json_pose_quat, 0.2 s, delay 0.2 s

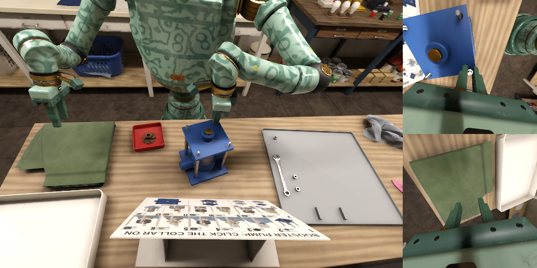R 445 -316 172, 34 -2 -94, 91 25 33, 38. L 356 176 194, 0 1 -100, -99 -12 0, 12. Base. Camera 770 148 660, -59 -2 -81, -14 99 8
{"right": {"position": [0.445, -0.316, 0.172], "rotation": [0.144, 0.606, 0.776, 0.098], "gripper": 0.038}, "left": {"position": [0.356, 0.176, 0.194], "rotation": [0.001, -0.748, 0.663, 0.003], "gripper": 0.012}, "base": [0.000, 0.000, 0.000]}

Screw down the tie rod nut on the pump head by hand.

{"right": {"position": [0.445, -0.315, 0.172]}, "left": {"position": [0.356, 0.177, 0.192], "rotation": [0.000, -0.782, 0.623, 0.004], "gripper": 0.027}}
